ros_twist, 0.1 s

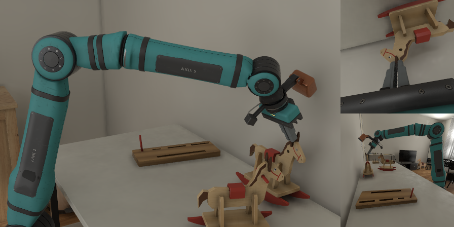R 567 -620 987, 50 -18 -84, 34 94 0, 5. Camera -505 -1079 1410, 72 62 -30, 65 -76 0

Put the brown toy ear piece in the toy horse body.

twist: {linear: {x: 0.000, y: 0.000, z: -0.009}, angular: {x: 0.00, y: 0.00, z: 0.00}}
gripper: {position: 0.000}
